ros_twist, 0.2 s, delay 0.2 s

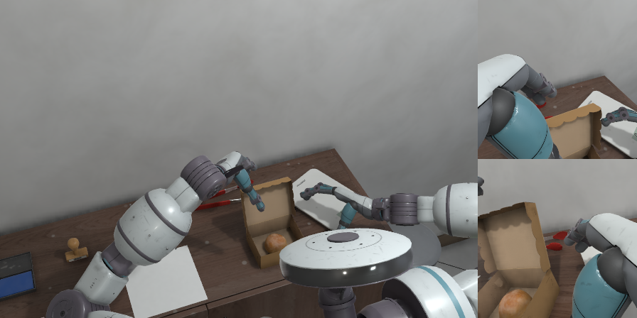R 601 -173 77, 4 82 -57, 99 4 13, 119, tips 20 -30 142, 30 148 141, 6 149 142. L 640 4 244, -10 -56 -82, -98 17 0, 119, tips 21 14 152, 30 -130 154, 6 -130 154. Camera -472 427 1462, 69 -24 -68, -34 -94 -2

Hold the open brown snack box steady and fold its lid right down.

right_twist: {linear: {x: 0.006, y: 0.037, z: -0.049}, angular: {x: 0.00, y: 0.00, z: 0.00}}
right_gripper: {position: 0.119}
right_thumb: {thumb_x: 0.000, thumb_y: 0.014, thumb_z: 0.009}
right_index: {index_x: 0.000, index_y: -0.013, index_z: 0.007}
right_middle: {middle_x: 0.000, middle_y: -0.008, middle_z: 0.007}
left_twist: {linear: {x: 0.027, y: -0.042, z: -0.068}, angular: {x: 0.00, y: 0.00, z: 0.00}}
left_gripper: {position: 0.119}
left_thumb: {thumb_x: 0.000, thumb_y: 0.000, thumb_z: 0.000}
left_index: {index_x: 0.000, index_y: 0.000, index_z: 0.000}
left_middle: {middle_x: 0.000, middle_y: 0.000, middle_z: 0.000}
